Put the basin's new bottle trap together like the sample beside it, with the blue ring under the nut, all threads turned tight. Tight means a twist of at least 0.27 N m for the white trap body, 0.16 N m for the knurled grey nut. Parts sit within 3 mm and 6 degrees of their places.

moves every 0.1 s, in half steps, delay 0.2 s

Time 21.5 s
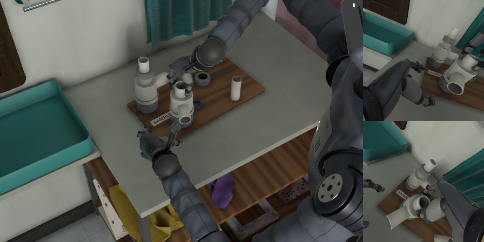C548 R502752514500600499441501581032t515522624i524569625m507569625r490543556l478542551e569683552 L488775486538557573589500454086t515504624i524403625m506403625r490460566l478461560e529761369

R501514502501608497500e435488438
R501514504501608497500e448484444
R499514504501610497500e456492450
R499514504501610497500e467502461
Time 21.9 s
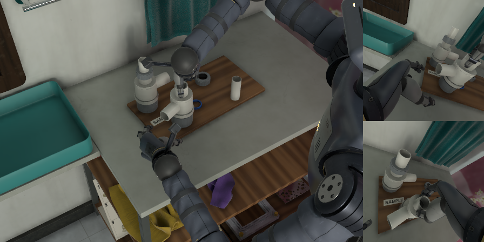C548 R502752514499600499517501599032t515522624i524569625m507569625r490543556l478542551e554680540 L488775485538557573589500454086t515504624i524403625m506403625r490460566l478461560e529760369

R499514504501608497500e477518477
R499514504499608498500e487530492
R499514504500608500500e495532504
R499514504501610497500e507530514
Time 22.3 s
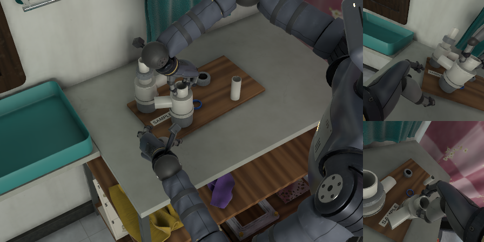C548 R502753514500600500583501556032t515522624i524569625m507569625r490543556l478542551e547679532 L487775485538557573589500454086t515504624i524403625m506403625r490460566l478461560e529760369

R499514504499610498500e516528526
R501514504499608498500e528520537
R501514504499608498500
R500514506499610498500
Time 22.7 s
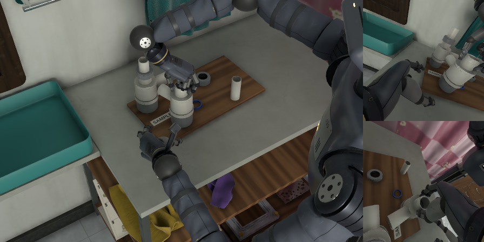C548 R502753514499600500599501489032t514522624i524569625m507570625r490543556l478542551e548684535 L487775485538557573589501454086t515504624i524403625m506403625r490460566l478461560e529760369

R502514506499610498500
R502514506499608498500
R502514506499608498500
R502514506499608498500
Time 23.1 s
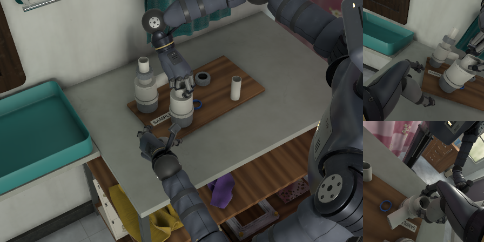C548 R502753514499600500561501421032t514522624i524569625m507570625r490543556l478542551e560685546 L487775485538557573589500454086t515504624i524403625m506403625r490460566l478461560e529761369

R501514504499608498500
R503514503499592498500
R503514503497552499500
hold
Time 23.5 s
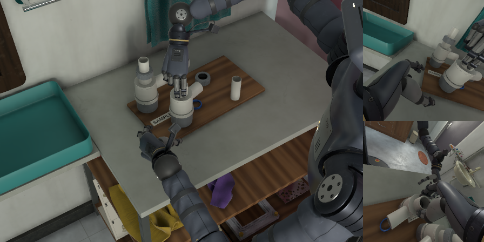C548 R502753514499600501476501403032t515522624i524569625m507570625r490543556l478542551e578684556 L487775485538557573589500454086t515504624i524403625m506403625r490460566l478461560e529761369

Rt508542482
hold
R503510503
R503500503
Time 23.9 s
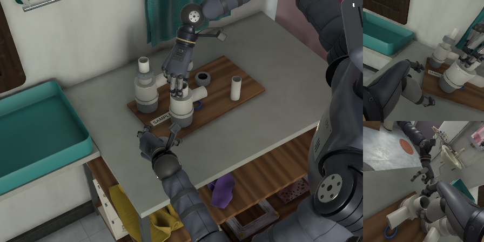C548 R502753514498600500455499411032t515522624i524569625m507570625r490543556l478542551e583682558 L487775486538557573589500454086t515504624i524403625m506403625r490460566l478461560e529761369

R503494503501486496500
R501496502501444496500
R498496501499410498500t504542482m499482493
R497498499500396500500
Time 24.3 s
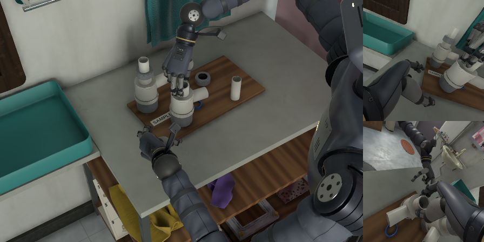C548 R502752515500600500459500409032t518522624i524569625m507569625r490543556l478542551e582682558 L487775486538557573589500454086t515504624i524403625m506403625r490460566l478461560e529761369

R499498498500394500500
R501498497499394498500e413504442
R499498498499394498500
R499498498502394499500t502542482
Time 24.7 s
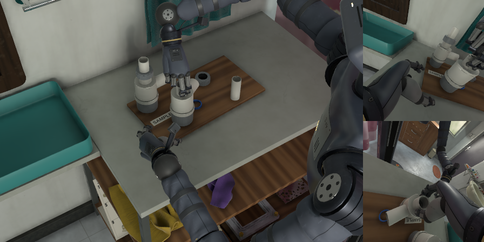C548 R502752515499600500531500405032t519522624i524569625m507569625r490543556l478542551e566686550 L487775486538557573589500454086t515504624i524403625m506403625r490460566l478461560e529761369

R499500498502394499500
R499498498502394499500
R500498500502394499500e471478462
R500496500502394499500e479458465
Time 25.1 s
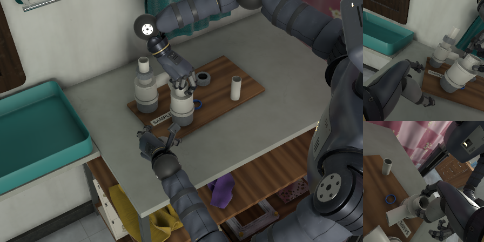C548 R502752515500600499590500457032t518522624i524569625m507569625r490543556l478542551e551686539 L487775486538557573589500454086t515504624i524403625m506403625r490460566l478461560e529761369

R499496498502394499500
R499498498500396500500e500464489
R500500500500396500500
R500498500500394500500t502542482
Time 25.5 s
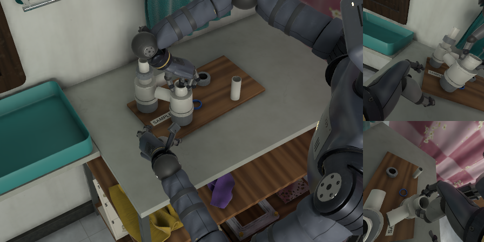C548 R502752515500600500597500526032t517522624i524569625m507569625r490543556l478542551e547680532 L487775486538557573589500454086t515504624i524403625m506403625r490460566l478461560e529760369

R502498499500396500500
R501498497500396500500
R501498497500396500500
R502498499501396502500
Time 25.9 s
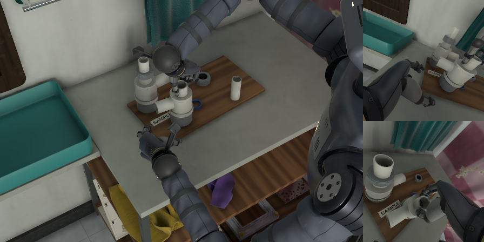C548 R502752514500600500540500592032t516522624i524569625m507570625r490543556l478542551e551674534 L487775486538557573589500454086t515504624i524403625m506403625r490460566l478461560e529760369

R500500500501396502500
R502500499500396500500
R502498499500394500500e588530568
R503498501498394501500e599546568
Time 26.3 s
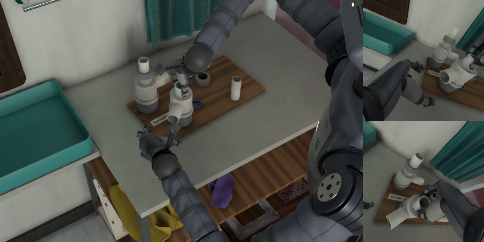C548 R502752514500600500462500592032t514522624i524569625m507570625r490543556l478542551e562671544 L487775486538557573589500454086t515504624i524403625m506403625r490460566l478461560e529760369

R501498504498400501500
R501498502500408500500
R500500500500416500500t506541483m498480492
R498508501499444503500
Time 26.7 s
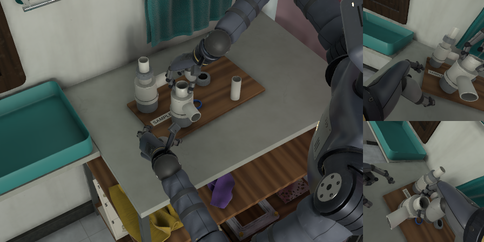C548 R502752514501600500407501537032t514522624i524569625m507570625r490543556l478542551e581677557 L487775486538557573589500454086t515504624i524403625m506403625r490460566l478461560e529760369

R497516503499482503500
R499516503499530498500e485532501
R499516504499574498500e464536496
R499516504499598498500
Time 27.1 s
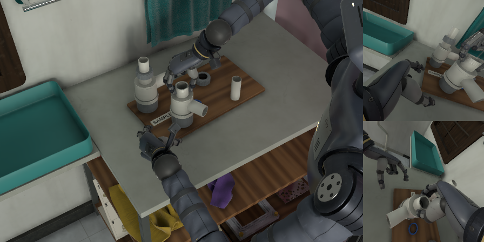C548 R502753514499600500400499496032t515522624i524569625m505569625r490543556l478542551e589679560 L487775486538557573589500454086t515504624i524403625m506403625r490460566l478461560e529760369

R499514504499606498500
R499514504499608498500
R499514504499610498500e406498447
R499514504501610497500e407492438
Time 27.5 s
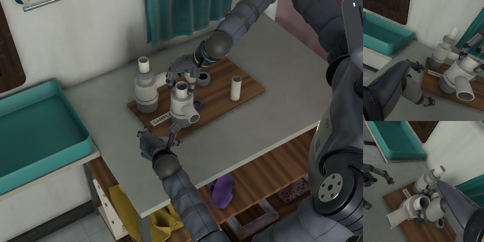C548 R502753513500600500417500556032t515522624i524569625m505569625r490543556l478542551e577683556 L487775486538557573589500454086t515504624i524403625m506403625r490460566l478461560e529760369

R499514504501610497500
R499514504501610497500e430502442
R499514504501610497500e437486438
R499514504501608497500e447486443
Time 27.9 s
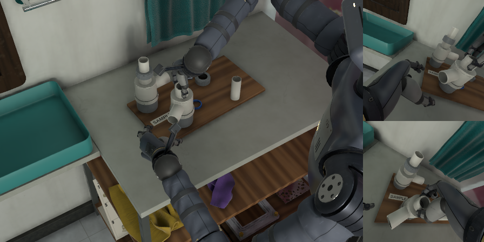C548 R502753514499600499473501596032t514522624i524569625m505569625r490543556l478542551e559682545 L488775485538557573589500454086t515504624i524403625m506403625r490460566l478461560e529760369

R499514504501608497500e459492451
R499514504501610497500e467506463
R499514504500610500500e479524482
R499514504500608500500e490530497
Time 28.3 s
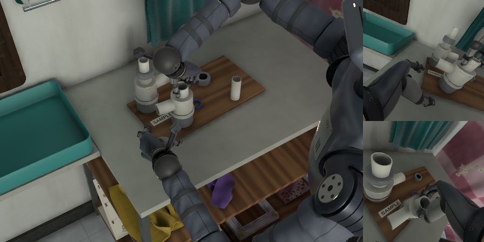C548 R502753514500600499559501581032t513522624i524569625m505569625r490543556l478542551e549678534 L488775485538557573589500454086t515504624i524403625m506403625r490460566l478461560e529761369

R499514504499608498500
R501514504499610498500t509541482i497479493
R499514504499610498500
R499514504499608498500
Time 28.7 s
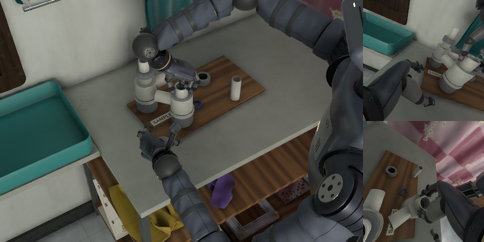C548 R502753514499600500599501513032t513523624i524569625m505570625r490543556l478542551e547683533 L488775485538557573589501454086t515504624i524403625m506403625r490460566l478461560e529760369

R501514504499608498500
R501514504499610498500
R499514504499610498500
R500514506501608497500
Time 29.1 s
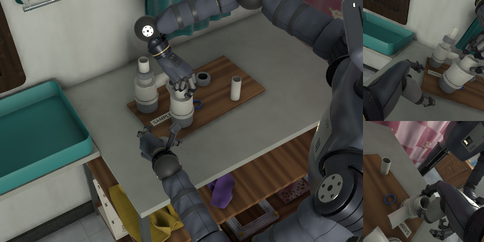C548 R502753514499600500579501438032t514523624i524569625m505570625r490543556l478542551e554686541 L487775485538557573589500454086t515504624i524403625m506403625r490460566l478461560e529760369

R502514506501608497500
R502514506499608498500
R502514506499608498500
R501514504499582498500e559482523
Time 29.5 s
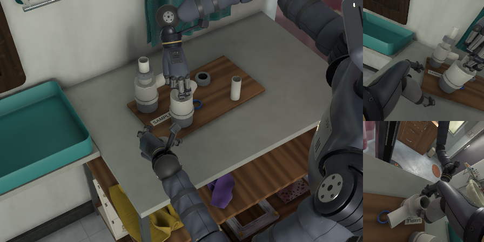C548 R502753514499600501510501400032t515523624i524569625m505570625r490543556l478542551e570686553 L487775485538557573589500454086t515504624i524403625m506403625r490460566l478461560e529760369

R503514503497538499500
hold
hold
R501512504
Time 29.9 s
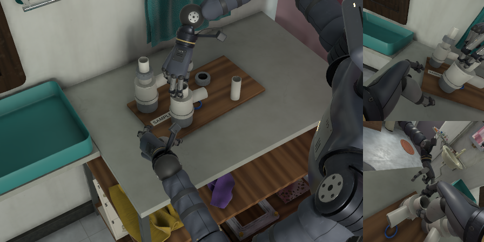C548 R502753514499600500456499410032t516523624i524570625m505570625r490543556l478542551e582683558 L488775485538557573589500454086t515504624i524403625m506403625r490460566l478461560e529761369

R502502506501502497500
R501494504501494497500t505540483i496477492
R501494502501458497500
R500496500501416497500
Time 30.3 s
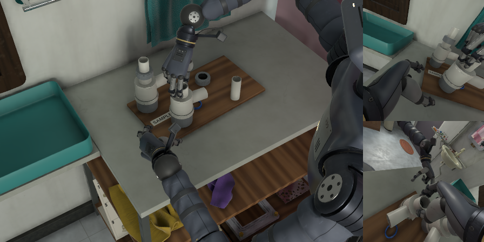C548 R502753514499600500455500411032t516523624i524570625m505570625r490543556l478542551e583683558 L487775486538557573589500454086t515504624i524403625m506403625r490460566l478461560e529761369

R499498498499398498500
R497498499499394498500
R499498498500394500500e412506445
R501498497500394500500t502541483i499477493m501481492
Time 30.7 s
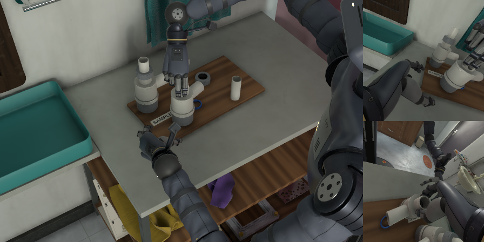C548 R502753515500600500506500400032t517523624i522570625m505569625r490543556l478542551e571686554 L487775486538557573589500454086t515504624i524403625m506403625r490460566l478461560e529761369

R499498498502394499500
R499498498502394499500
R499498498502394499500e452488449
R500498500502394499500
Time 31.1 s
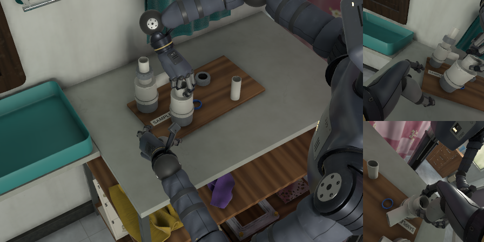C548 R502753515499600500576500435032t516523624i524570625m506570625r490543556l478542551e555687542 L487775486538557573589500454086t515504624i524403625m506403625r490460566l478461560e529760369

R500496500502394499500e477470466
R500498500502394499500e485458471
R499498498502394499500
R499498498502394499500
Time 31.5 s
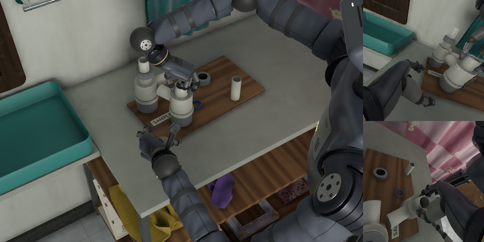C548 R502753514500600499600500510032t515523624i524569625m506570625r490543556l478542551e547683533 L487775486538557573589500454086t515504624i524403625m506403625r490460566l478461560e529761369

R500498500500394500500
R502498499500394500500e526466518
R502498499500396500500
R501498497500396500500e542486540
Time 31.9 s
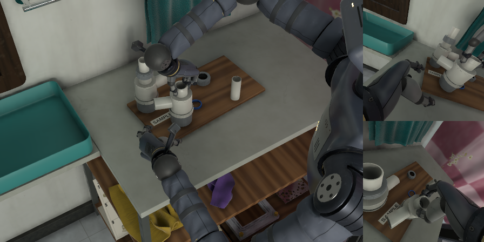C548 R501753514500600500569500572032t515523624i524569625m506570625r490543556l478542551e548676533 L487775486538557573589500454086t515504624i524403625m506403625r490460566l478461560e529761369

R502500499500396500500
R500500500500396500500
R500498500500394500500
R502498499498394501500e587516564
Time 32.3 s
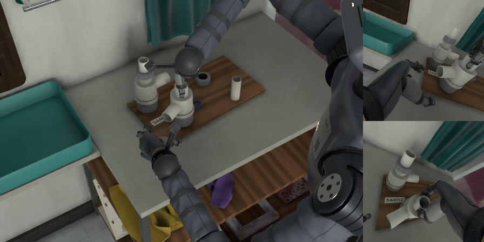C548 R502753514500600500495500600032t515523624i524569625m506570625r490543556l478542551e557672541 L487775486538557573589500454086t515504624i524403625m506403625r490460566l478461560e529760369

R502498499498396501500e594538566
R501498502501398502500
R501500504501406502500
R501500502498414501500
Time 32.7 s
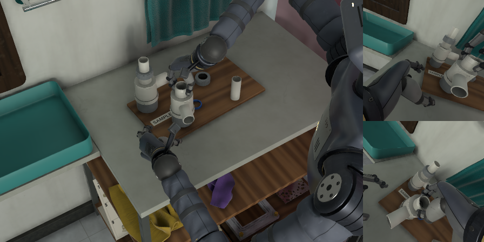C548 R502753514501600500419501558032t515523624i524569625m506570625r490543556l478542551e575675554 L487775486538557573589500454086t515504624i524403625m506403625r490460566l478461560e529760369

R498502501498434501500
R499512503498468501500
R500518500500510500500e498528505
R500516500499558498500e474538499
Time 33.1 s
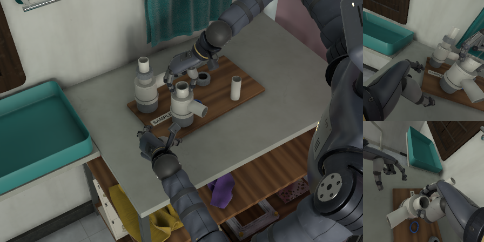C548 R502753514500600500400500498032t515523624i524569625m506570625r490543556l478542551e589679560 L487775486538557573589500454086t515504624i524403625m506403625r490460566l478461560e529760369

R499516503499590498500
R498514501499604498500
R498514501499610498500t510540484i496478492
R499514503499610498500
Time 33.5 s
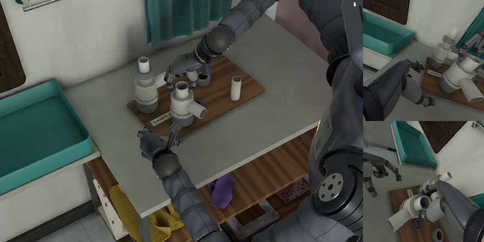C548 R502754514500600500405500531032t511523624i525569625m507571625r490543556l478542551e584684559 L488775486538557573589500454086t515504624i524403625m506403625r490460566l478461560e529760369

R499514503499610498500e407496442
R499514503501612497500e411496437
R500514500501612497500t510541483e422502439
R500514500499610496500e433492437
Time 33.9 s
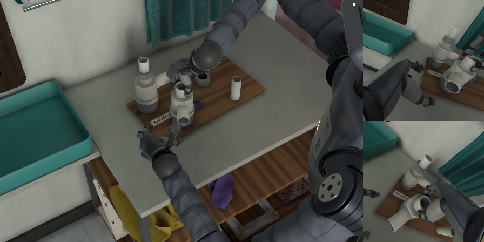C548 R502754514499600499447500585032t511523624i524569625m507570625r490543556l478542551e565683549 L488775486538557573589500454086t515504624i524403625m506403625r490460566l478461560e529760369

R500514500499610496500e444482439
R500514500501610497500e456490448
R498514501502610499500e463502458
R498514501500610500500t510541483e477518477
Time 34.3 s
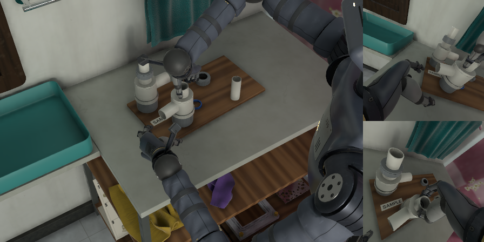C548 R502754514500600499536501593032t513523624i524569625m507570625r490543556l478542551e551680537 L488775486538557573589500454086t515504624i524403625m506403625r490460566l478461560e529760369

R500514500497610499500e487532494
R498514501497610499500e498534505
R499514503499610498500e507528514
R499514503499610498500
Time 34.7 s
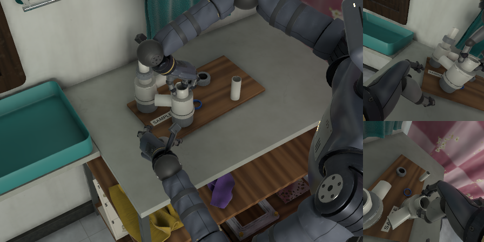C548 R502754514499600500592501538032t515522624i524569625m507570625r490543556l478542551e546682532 L488775485537557573589501454086t515504624i524403625m506403625r490460566l478461560e529760369

R499514503499596498500
R501514502499556498500
hold
R500512500501506497500
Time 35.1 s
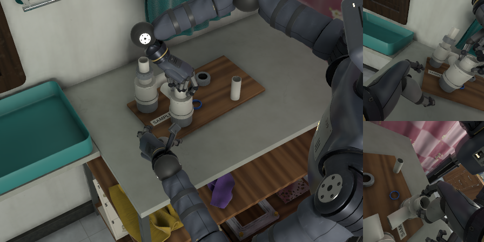C548 R502754514499600500593500463032t513522624i524569625m507570625r490543556l478542551e550686537 L487775485538557573589500454086t515504624i524403625m506403625r490460566l478461560e529760369

Rt513542483
hold
Rt508529491i497485496m499487496
R501504502t501507499i499496499m500497499
